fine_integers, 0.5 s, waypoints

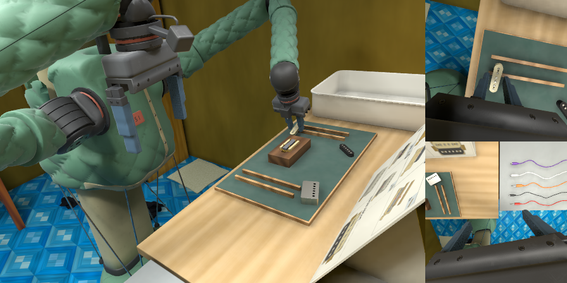R 561 -400 329, 0 0 -100, 0 -100 0, 110. L 600 240 39, 6 33 -94, 97 -25 -2, 30. Camera 866 -745 515, -47 76 -45, 88 46 -13
56058,-40018,32872,31415,-18,-37,11000,60049,23972,3925,-22877,-17624,-3785,3014

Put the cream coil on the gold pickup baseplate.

56057,-40039,32874,31384,-21,-28,11000,60070,23964,3913,-22884,-17620,-3794,14
